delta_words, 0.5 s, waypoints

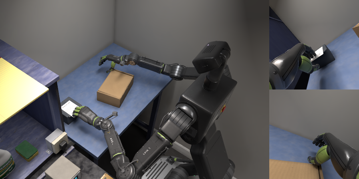R -102 1207 1372, -55 83 -8, -73 -42 54, 53, tips 15 13 124, 21 81 126, 4 81 125, -13 82 121, -27 84 109. L -201 1214 961, -54 76 37, 60 65 -46, 32, tips 15 -23 124, 21 -70 125, 4 -71 125, -12 -71 122, -27 -73 109. Base. Camera 1294, 6 71 70, 100 -9 0

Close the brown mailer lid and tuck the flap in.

R right 47 down 1 near 23 cw 8 open 1t500499500i500500500m500500500r500500500l500500500 L right 0 close 1t500500500i500500500m500500500l500500500 B500500500
